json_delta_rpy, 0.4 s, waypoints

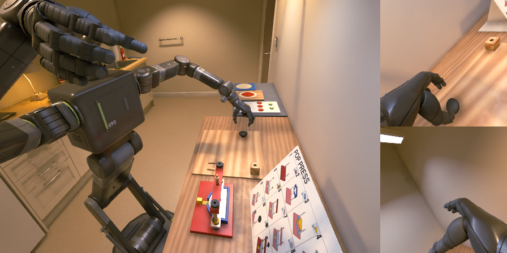R 490 -270 686, 85 35 -39, 45 -88 19, 96, tips 15 -12 123, 21 106 124, 4 106 125, -13 107 122, -28 104 102. L 413 546 122, 0 -3 -100, -100 -4 0, 64, tips 15 -8 124, 24 -86 125, 6 -87 125, -10 -40 66, -21 -39 60. Base. Camera 693 -460 716, -47 73 -50, 87 49 -10

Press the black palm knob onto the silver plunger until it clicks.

{"right": {"position": {"x": 0.5, "y": -0.7, "z": -0.3}, "rotation": {"roll": -0.1, "pitch": 0.1, "yaw": 0.0}}, "left": {"position": {"x": -2.6, "y": 27.4, "z": -42.0}, "rotation": {"roll": 1.3, "pitch": 0.0, "yaw": 0.0}, "thumb": {"thumb_x": 0.1, "thumb_y": 0.3, "thumb_z": 0.0}, "index": {"index_x": 0.0, "index_y": 0.6, "index_z": 0.1}, "middle": {"middle_x": 0.0, "middle_y": 0.2, "middle_z": 0.0}, "little": {"little_x": 0.2, "little_y": 0.1, "little_z": 0.0}}, "base": {"forward": -0.1, "left": 0.2, "turn_left": 0.0}}
